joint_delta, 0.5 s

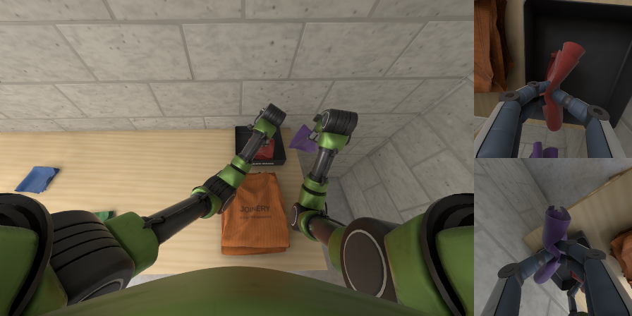R joints 13 16 127 -6 -90 -167, 565 -340 222, 26 0 -97, -86 45 -23, 0, tips 0 -5 141, 12 7 144, -12 7 144. L joints -38 37 79 -22 -86 -145, 598 -133 128, -7 0 -100, 100 2 -7, 0, tips 0 7 141, 12 -9 145, -12 -9 145. Torso joints 580. Base. Head 0 58. Camera 103 -2 771, 53 0 -85, 0 -100 0

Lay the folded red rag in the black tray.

Rt500514492i500488494m500488494 L518527406506566508500t500484491i500515493m500514493 B500500500
